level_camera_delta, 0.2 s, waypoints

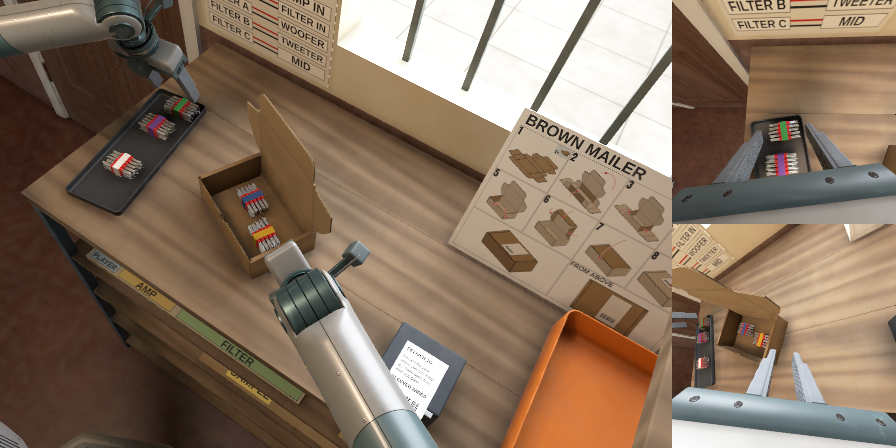R 9 766 407, -7 81 59, 57 52 -64, 30. L -263 803 856, 15 93 34, 92 0 -40, 79. Base. Camera 888, 8 83 55, 100 -10 0

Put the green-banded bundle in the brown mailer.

R501500500500500499500 L499546510500500500501 B500500500
